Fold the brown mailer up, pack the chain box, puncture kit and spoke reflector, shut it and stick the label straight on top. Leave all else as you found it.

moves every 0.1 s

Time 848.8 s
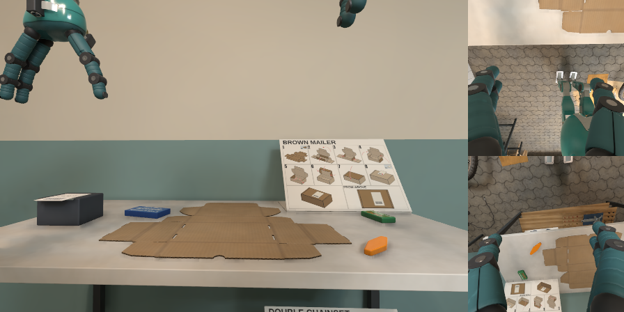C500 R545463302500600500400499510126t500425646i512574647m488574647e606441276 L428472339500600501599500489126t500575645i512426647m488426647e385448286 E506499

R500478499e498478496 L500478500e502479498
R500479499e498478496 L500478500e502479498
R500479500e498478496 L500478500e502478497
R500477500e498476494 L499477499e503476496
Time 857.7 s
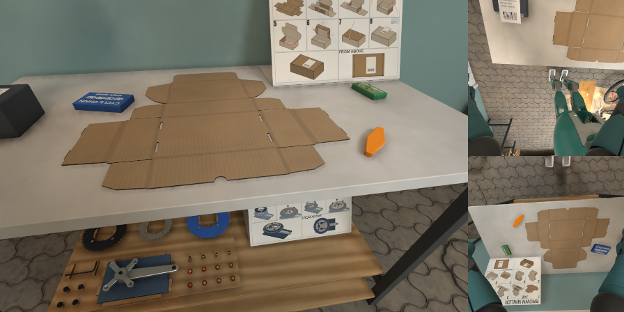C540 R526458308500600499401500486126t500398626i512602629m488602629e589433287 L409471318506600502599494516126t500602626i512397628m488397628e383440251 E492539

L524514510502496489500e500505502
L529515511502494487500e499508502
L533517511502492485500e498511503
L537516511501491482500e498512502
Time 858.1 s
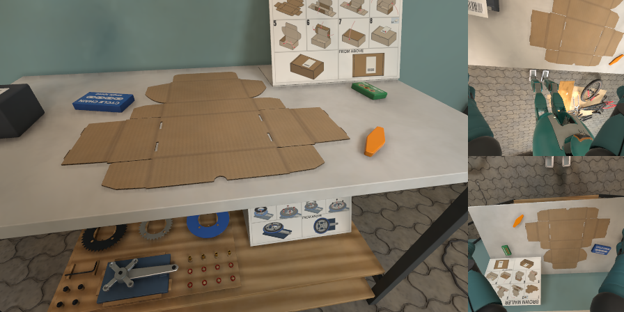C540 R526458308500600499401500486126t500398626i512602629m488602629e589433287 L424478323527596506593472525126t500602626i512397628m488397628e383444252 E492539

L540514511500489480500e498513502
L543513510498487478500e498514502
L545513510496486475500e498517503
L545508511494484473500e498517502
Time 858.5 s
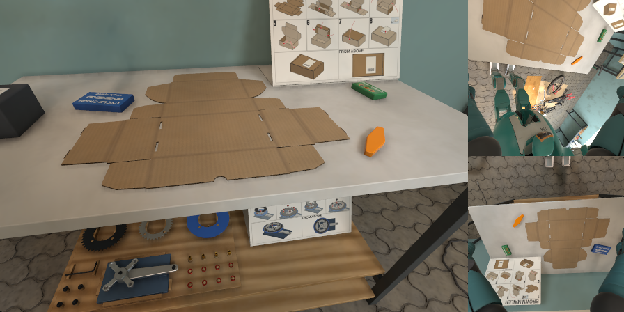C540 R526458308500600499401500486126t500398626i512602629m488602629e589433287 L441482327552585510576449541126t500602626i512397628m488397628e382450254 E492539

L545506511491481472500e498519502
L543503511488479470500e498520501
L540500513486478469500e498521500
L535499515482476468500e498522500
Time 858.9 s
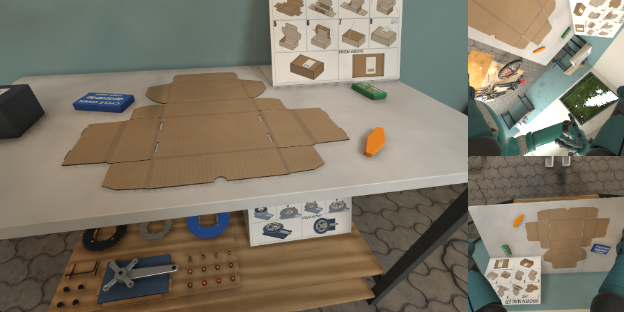C540 R526458308500600499401500486126t500398626i512602629m488602629e589433287 L462483333582554519526435572126t500602626i512397628m488397628e382458255 E492539

L528500517478475466500e498524499
L520500520475473466500e498524498
L512502522473472466500e498524497
L505509524470472465500e498526497
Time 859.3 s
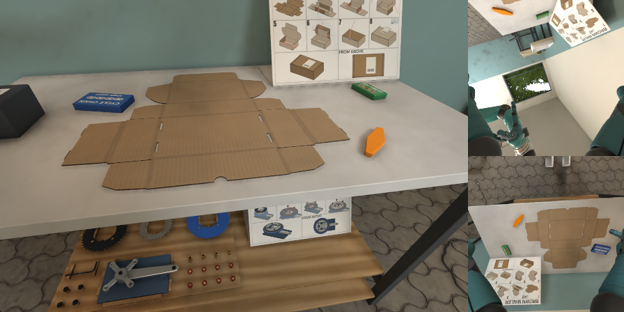C540 R526458308500600499401500486126t500398626i512602629m488602629e589433287 L470483343589521540467471590126t500602626i512397628m488397628e381468254 E492539

R500500500 L496516526468471466500
L489524525465471466500
L483533523464470467500
L478543519464470468500
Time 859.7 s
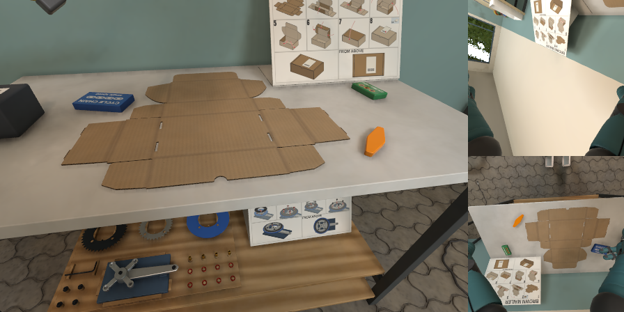C540 R526458308500600499401500486126t500398626i512602629m488602629e589433287 L464494354572510569434541563126t500602626i512397628m488397628e381478252 E492539

L476550514465470471500
L477552509466470474500
L480548505470471478500
L485541502475473483500
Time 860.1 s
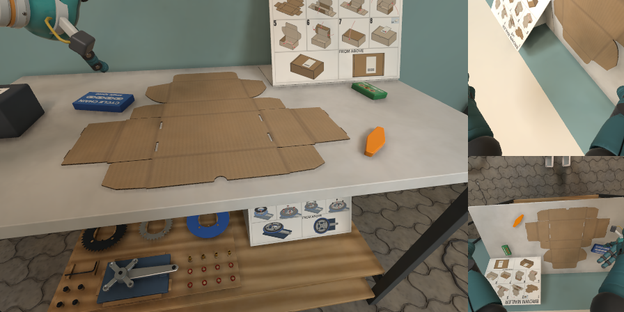C540 R526458308500600499401500486126t500398626i512602629m488602629e589433287 L455513358548523585441580511126t500602626i512397628m488397628e382488250 E492539

L489532501478475487500
L491523501481476490500
L490513500484477491500
L489507497485479492500
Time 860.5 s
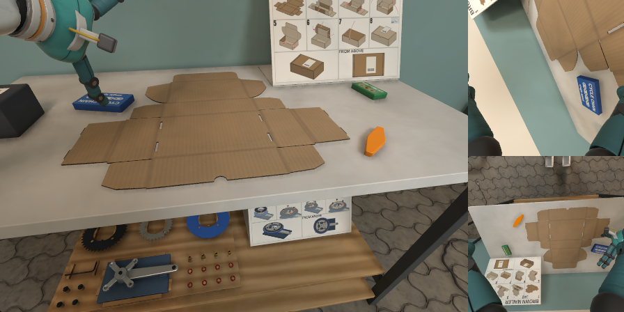C540 R526458308500600499401500486126t500398626i512602629m488602629e589433287 L450525358520545587463586464126t500602626i512397628m488397628e386493252 E492539

L488502494485480493500
L488498491485481493500
L489497488485482493500
L490495486486484493500
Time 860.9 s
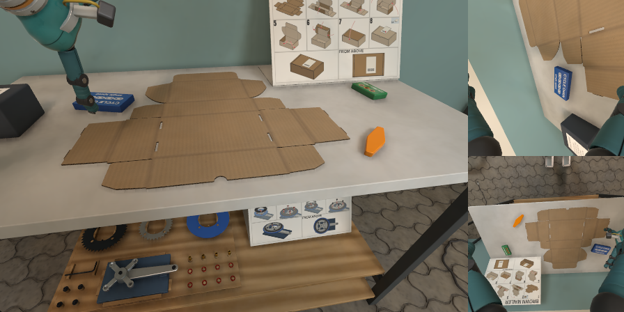C540 R526458308500600499401500486126t500398626i512602629m488602629e589433287 L444525353503562578485578439126t500602626i512397628m488397628e388491255 E492539

L492495484486486494500e503497504
L493494483487488495500e503498503
L495495482488489496500e503497504
L495495483489491497500e502495504
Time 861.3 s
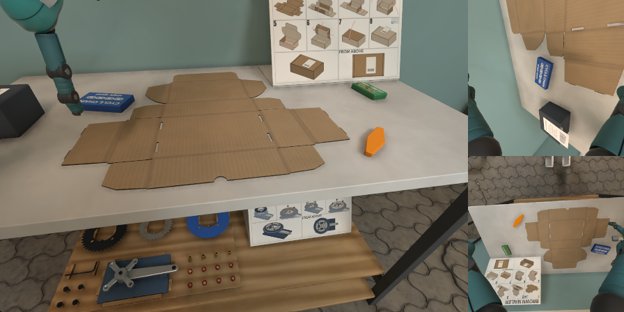C540 R526458308500600499401500486126t500398626i512602629m488602629e589433287 L441523347496574567501567426126t500602626i512397628m488397628e389490257 E492539

L497496484490493498500e502496503
L498494486492494498500e502497503
L499496488493495499500
L499498490494496499500
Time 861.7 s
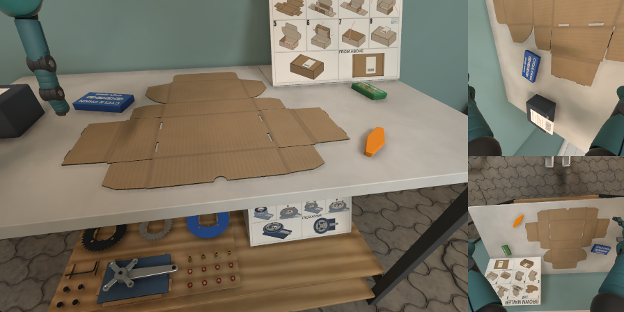C540 R526458308500600499401500486126t500398626i512602629m488602629e589433287 L440521340493583555511556418126t500602626i512397628m488397628e390488258 E492539

L499497493496497499500
L499498496
L499499498499500500500
hold
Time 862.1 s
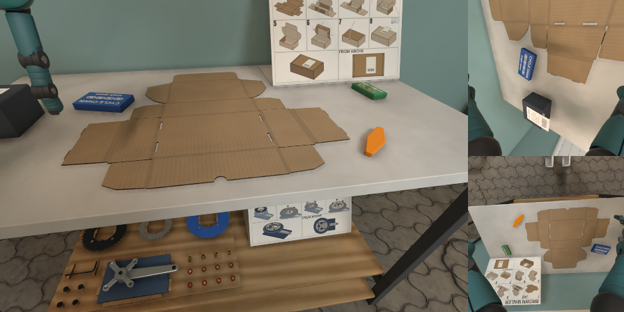C540 R526458308500600499401500486126t500398626i512602629m488602629e589433287 L440521338492585553512553416126t500602626i512397628m488397628e389487258 E492539

hold
R500501501t500501501i500499501m500499501 L500501502t500499500i500501501m500501501
R501507507501504501500t500509508i500490506m500490506e505499497 L497505509t500491508i500511507m500511507
R502515514502508503500t500512510i500487508m500487508e510497494 L494510518t500488510i500513509m500513509
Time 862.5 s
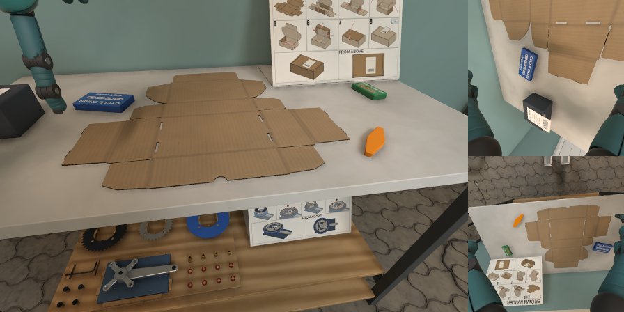C540 R526460310499600500401499490126t500402630i512596633m488596633e590433287 L439522340492585553512553416126t500598630i512403633m488403633e390488258 E492539

R503522521503512504500t500512510i500488508m500488508e513497493 L490516528t500488510i500512508m500512508
R503528527504515505500t500513510i500489508m500489508e513503495 L488520536t500486510i500510506m500510506
R503531530504517506500t500513509i500487509m500487509 L486522541t500487509i500510506m500510506
R504531530505517506500t500515507i500486508m500486508 L485521542t500487508i500514509m500514509
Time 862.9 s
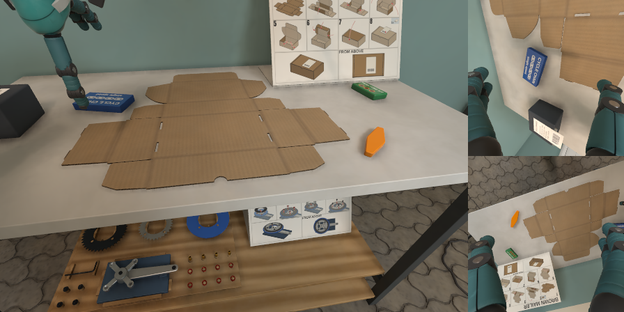C540 R527472322492599506401491512126t500418642i512582643m488582643e595435285 L434531356492585552512553416126t500581642i512416641m488416641e396489263 E492539

R504532530505517506500t500514505i500485506m500485506 L486524540t500488505i500512507m500512507
R504531530505517506500t500509502i500486503m500486503 L487526538t500490502i500513504m500513504
R504531530505517506500t500503501i500489501m500489501 L490531531i500514502m500514502
R503532530505517505500t500501500i500488500m500488500 L494534521i500512500m500512500
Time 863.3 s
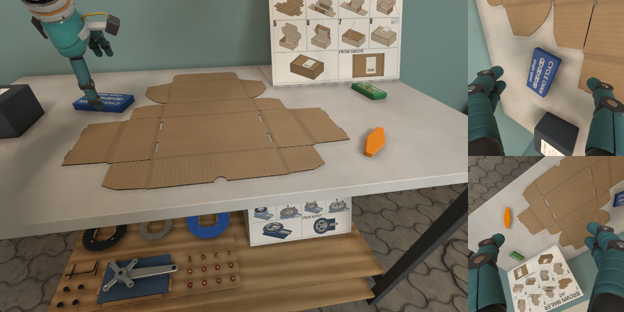C540 R528484333487598515407483533120t500429646i512566647m488566647e598442286 L429541370493585552512552416121t500570646i512432647m488432647e407491269 E492539

R503532530504517505500t500503500i500489500m500489500 L497530513t500499500i500511500m500511500
R503531529504517506500t500509500i500489500m500489500 L498521507t500496500i500511500m500511500
R503531529505517506500t500511500i500489500m500489500 L499511503500499501500t500490500i500511500m500511500
R503532530505517506500t500510500i500489500m500489500 Lt500489500i500511500m500511500
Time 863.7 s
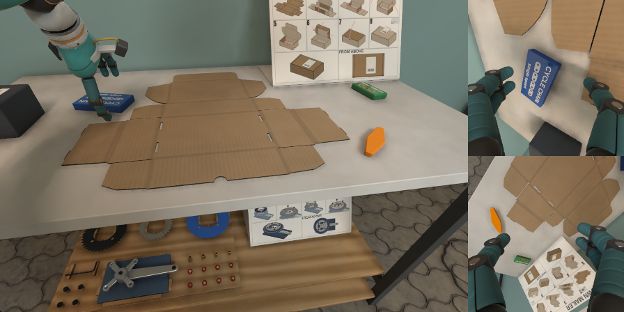C540 R530498346484596524420474554098t500438646i512553647m488553647e598450287 L428551373492585552513553416102t500565646i512446647m488446647e414494271 E492539

R503533530505517506500t500509500i500489500m500489500 Lt500490500i500511500m500511500
R503532530505517505500t500509500i500488500m500488500 Lt500491500i500512500m500512500
R503532530505517505500t500509500i500488500m500488500 Lt500491500i500512500m500512500
R503531530505517506500t500510500i500495500m500495500 Lt500491500i500511500m500511500
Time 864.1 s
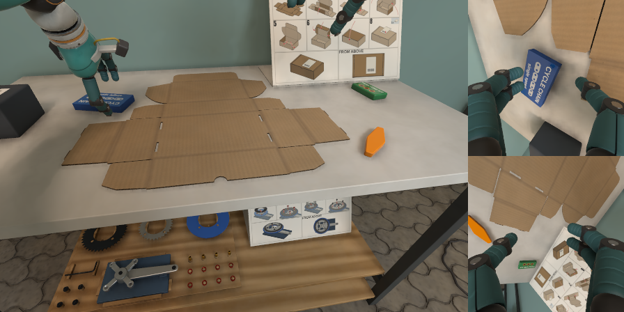C540 R531514361484592535441463572070t500450646i512537647m488537647e596458290 L428551373491585552513553416072t500551646i512462647m488462647e414494271 E492539

R503532529505517506500t500510500i500495500m500495500 Lt500491500i500505500m500505500
R503532529505517505500t500510500 Lt500490500i500504500m500504500
R503532530505517505500t500509500i500497500m500497500 Lt500490500
R502531530505517506500t500502499i500496499m500496499 Lt500494500i500501500m500501500
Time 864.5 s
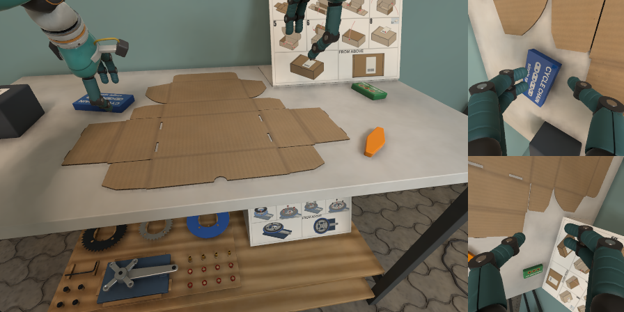C540 R532526373487589544461455580056t500461646i512534647m488534647e591467292 L428551373491585552513553416057t500541646i512466647m488466647e414494271 E492539

R502533530505517506500t500510498i500490498m500490498 Lt500495499i500506499m500506499
R502534529505517505500t500503500i500498500m500498500 Li500501500m500501500
R501538525504513504500t500510499i500495500m500495500e474521505 Lt500494499i500504499m500504499
R500540520503507502500t500499501i500505501m500505501 Lt500498500i500498500m500498500
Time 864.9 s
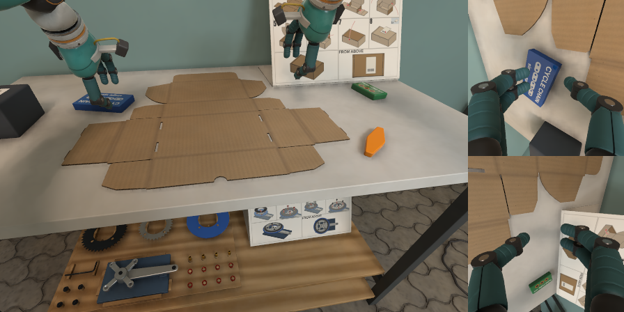C540 R533543386492585552486448584042t500469645i512528646m488528646e580477295 L428551373491585552513553416047t500534645i512470646m488470646e414494271 E492539

R500534514501503501500
R499525508
R499512503
hold
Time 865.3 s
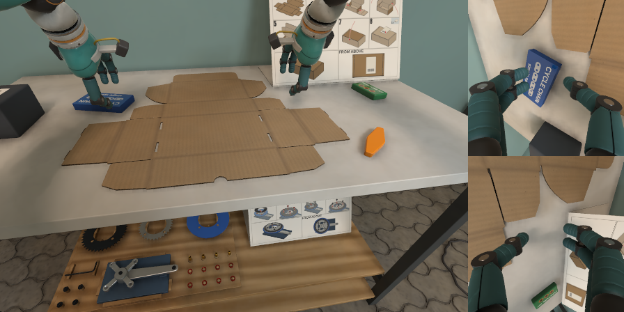C540 R533552389492585552487447584050t500466646i512533647m488533647e573483295 L428551373491585552513553416050t500534645i512468646m488467646e414494271 E492539

hold
hold
R499507501 L502510501
R499514501 L503520502
R498518499 L503523501
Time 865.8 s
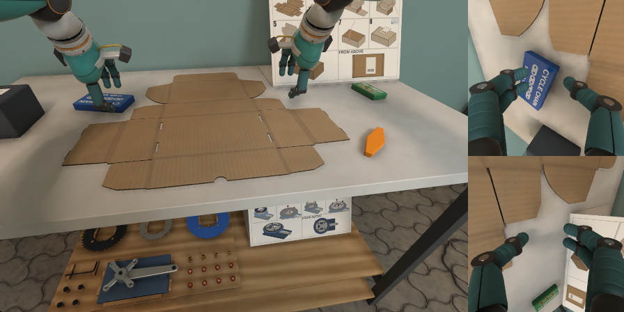C540 R533555389492585552487447584050t500466646i512533647m488533647e571485295 L429555374491585552513552416050t500534645i512467646m488467646e417495271 E492539

R499516499 L501517500
R500513498 L500509498
R500512498 L499507498t500502501
R500508500t500499500 Lt500504501
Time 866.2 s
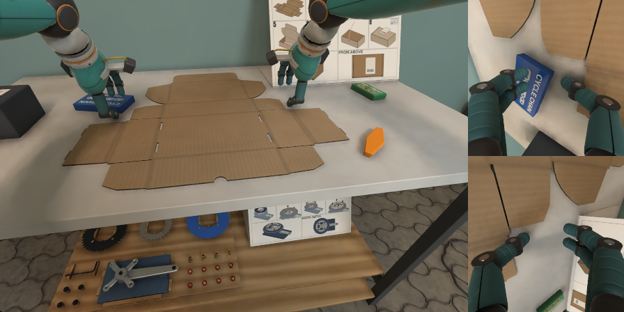C540 R533560389492585552487447584048t500468645i512533647m488533647e569488295 L429559374492585552513553416045t500530644i512467646m488467646e418496272 E492539

R500507501 Lt500506502
Rt500495501 L499505501500500500500t500507502
Lt500509502
Rt500493502 L499505500t500510502
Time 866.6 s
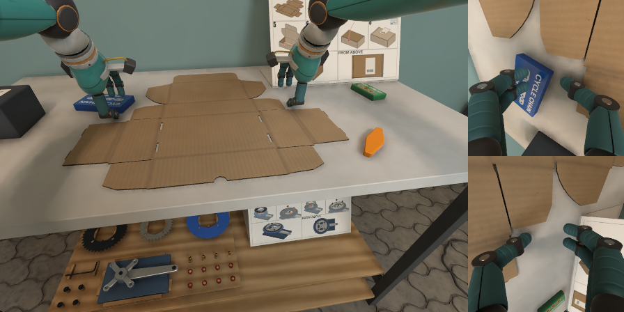C540 R533560389492585552487448584046t500470644i512533647m488533647e569488295 L429559374492585552513553416045t500529644i512467646m488467646e418497272 E492539

R498504499t500492502 L498503496t500511502
R497503496t500491502 L497502491t500512502
R496502494501500500500t500490502 L497501492t500513502
R495501491t500488502 L498502494t500513502
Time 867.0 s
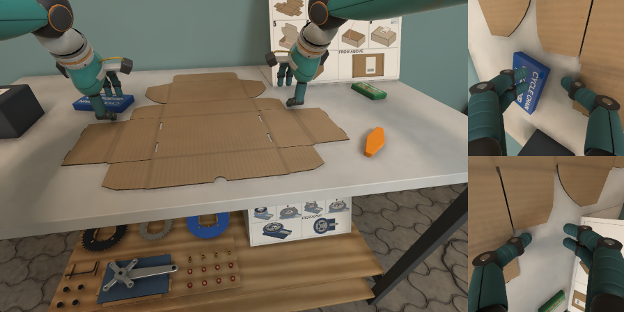C540 R532560387492585552487447584046t500470645i512533647m488533647e572488294 L429558371492585552513553416046t500531645i512467646m488467646e414498269 E492539

R497502486t500488502 L499503489t500513502
R498503481t500488502e520495497 L500504482t500513502
R498503476 L500504476e475506485
R497503474t500488501 L500505474
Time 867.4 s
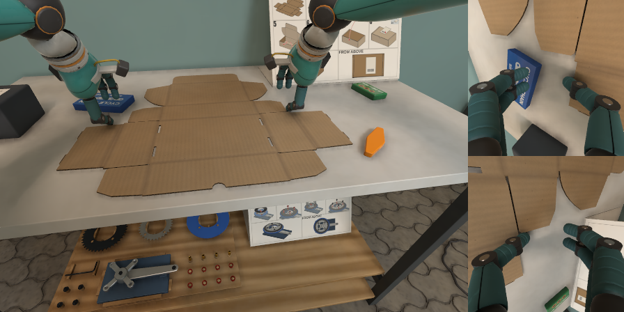C540 R531559380492584553487446583049t500467646i512533647m488533647e579486293 L429558365492584553513554417049t500533646i512467646m488467646e407499265 E492539

R498504473 L499506473t500512501
R498504474t500488501 L499506473
R499505474 L499506473
R499505473 L499506473
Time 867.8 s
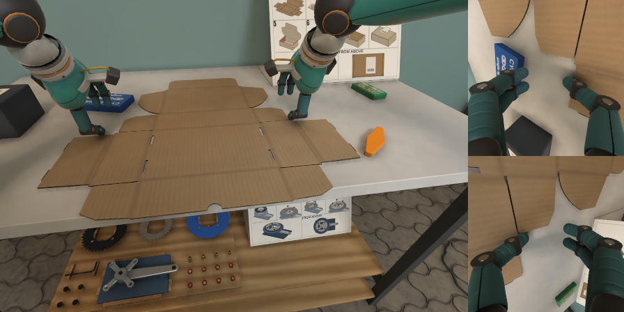C540 R530559369492585553487447584050t500466645i512533647m488533647e587485291 L429557355492584553513554417049t500533646i512467646m488467646e398502258 E492539

R499505473t500489501 L499506474t500513500
R499505473500501500500 L498506473
R499505473 L498506473
R499505473e511500495 L498505473t500513501
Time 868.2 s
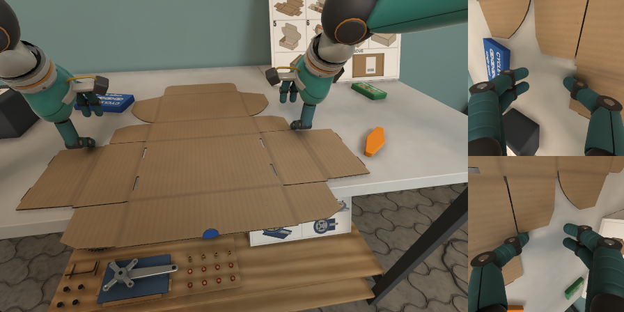C540 R529559360492584553488446583050t500466645i512533647m488533647e593486288 L429557346492584553513554417049t500534645i512467646m488467646e391503252 E492539

R499505473e510499495 L498505473
R499505474t500488501 L498506474499501500500
R500505475 L499506476
R500505479 L499506479
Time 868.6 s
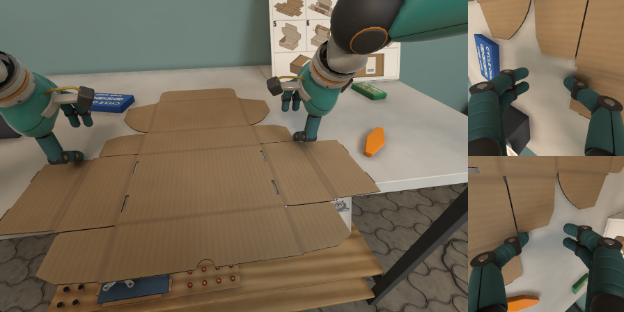C540 R529559350492584553488446583050t500466645i512533647m488533647e597485286 L428557336493584553512554417050t500535645i512467646m488467646e386504245 E492539

R500505487 L499506486
R501504495 L498504494t500511501
R502496499 L497497499e497494501
R504487501 L495488500
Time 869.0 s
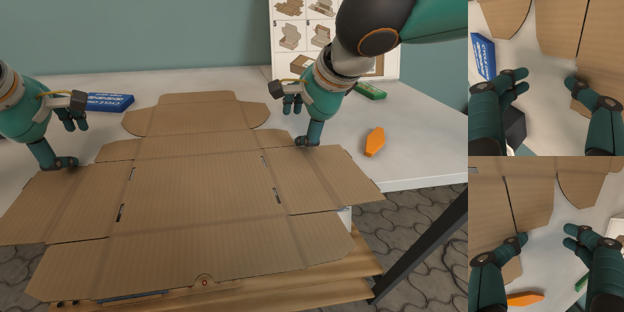C540 R529558346492585553488447584054t500462646i512533647m488533647e598485286 L428557332493585552512553416053t500538645i512467646m488467646e384503243 E492539

R504482503t500493500 L495482502t500507501
R503482504t500504500 L496482503t500497500
R502491502t500509499 L498491501t500491499
Rt500509499 L499498500t500491499
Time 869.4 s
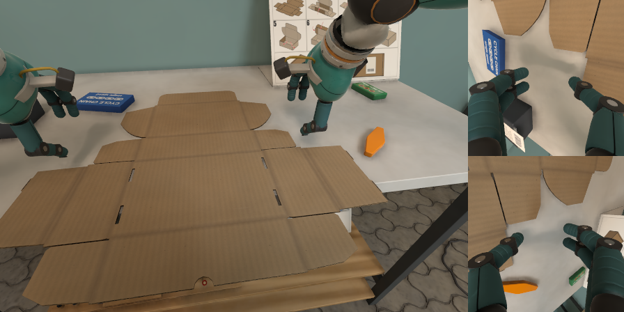C540 R530552347492585553488447584056t500460646i512533647m488533647e600481286 L426550333492585553512553416056t500540646i512467646m488467646e383500244 E492539

R500501500
R500501500 Lt500497500
hold
hold
R500503499
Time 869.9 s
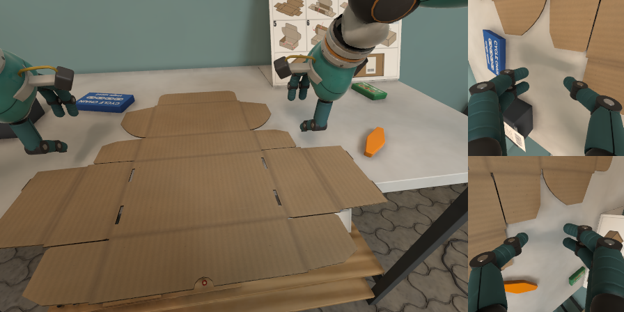C540 R530551347492585553488447584051t500465645i512533647m488533647e600481286 L426550333492585553512553416050t500534645i512467646m488467646e383500244 E492539

L500503499
hold
R500502500
hold
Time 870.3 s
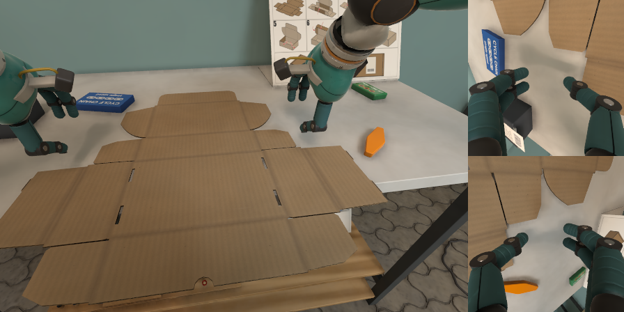C540 R530552347492585553488447584051t500465645i512533647m488533647e600481286 L426551333492585552512553416050t500534645i512467646m488467646e383500244 E492539

hold
R492501495496499501500t500508500i500491500m500491500 L507501492499500499500t500508500i500491500m500491500
R482502490493499503500t500503500i500498500m500498500 L516501483498500497500t500515500i500485500m500485500
R471502485489498505500t500511498i500491498m500491498e486499508 L524501474497500495500t500513500
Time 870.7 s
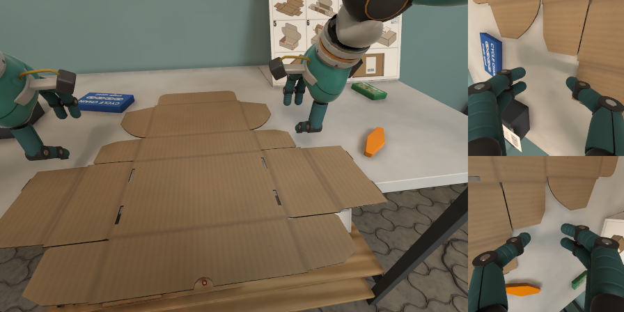C540 R527552345490587548488451586042t500469645i512528647m488528647e598482287 L429551329494586551513552415064t500541646i512460647m488460647e382501243 E492539

R465502481486497507500t500505500i500495500m500495500e482500510 L530501468497501493500
R461502479485497507500e480503509 L533500465497501493500
R460503479485497507500t500501500i500499500m500499500e478506508 L533501463496501493500
R459502479485497508500t500512497i500491498m500491498e476507508 L534500463496501493500
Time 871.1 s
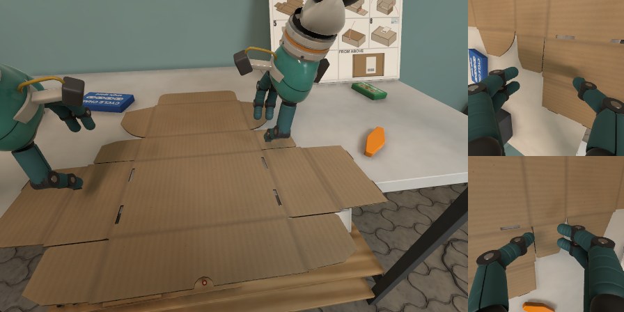C540 R510553336479594529488469594032t500475645i512524646m488524646e590482290 L443550314503588548517547413078t500548645i512453646m488453646e382504240 E492539

R459504478484497508500t500502500i500499500m500499500 L535501463496501492500
R459507480485497507500t500504499i500496499m500496499 L534501464496501493500
R459511483488497506500t500496502i500503501m500503501 L533501464496501493500
R466518488493498503500m500502501 L534501464496501493500e508513497
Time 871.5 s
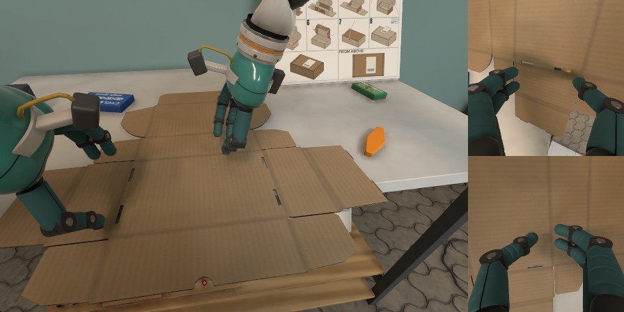C540 R492556327469595507486488598023t500480644i512520646m488520646e578488293 L458550298513589543520540411079t500548645i512453646m488453646e385510237 E492539

R475523493t500497501 L534501463496501493500e510514498
R486521497 L534501463496501493500e513517497
R495518499 L533506465496501493500e514520494
R500514500t500498501 L523520475497500495500e510519488
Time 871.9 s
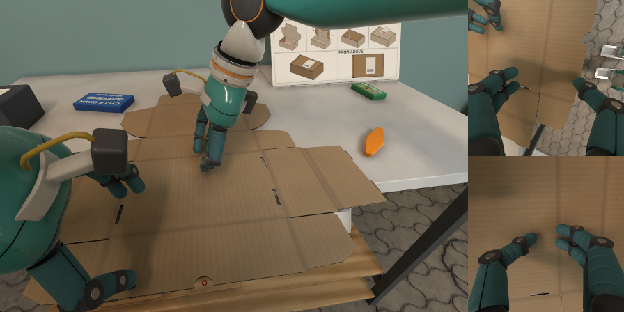C540 R485562325468595505486490598027t500478644i512522646m488522647e571492293 L472552282523590538523533408079t500548645i512453646m488453646e390517236 E492539

L513533485498500497500
Rt500496502m500499500 L505532494
Rt500499501i500497499m500496499 L501523499
Rt500503501i500495499m500494499 L499511502
